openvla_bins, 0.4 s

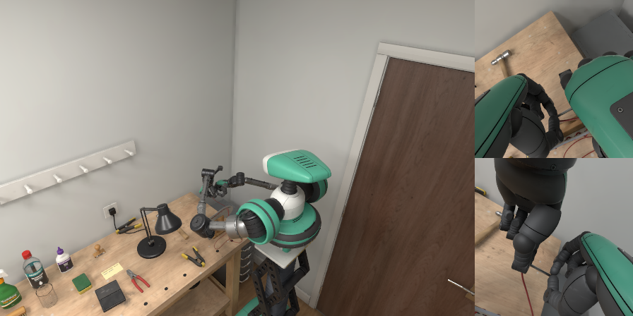R -119 229 1840, -27 82 50, -70 -53 49, 0, tips 18 36 106, 19 52 108, 7 45 63, -10 42 56, -22 42 51. L -147 248 1807, 38 87 32, 65 0 -76, 0, tips 18 -39 106, 19 -52 108, 6 -44 69, -10 -41 62, -22 -40 56. Base. Camera 1406, 3 -85 -52

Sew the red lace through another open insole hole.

128 128 128 128 128 128 20 128 125 128 127 135 128 128 127 135 128 127 132 128 126 132 128 128 128 128 128 128 1 128 126 127 128 130 128 128 128 126 128 128 127 128 128 127 128 128 128
